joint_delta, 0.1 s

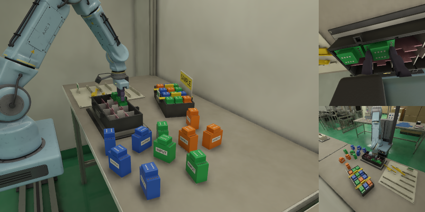R joints -19 31 5 115 -15 40 16, 482 176 86, 0 0 -100, 0 -100 0, 35. Torso joints 531. Base. Camera 170 -791 441, 44 81 -38, 88 -47 1

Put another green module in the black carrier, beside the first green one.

R500500500500500500500515 B500500500
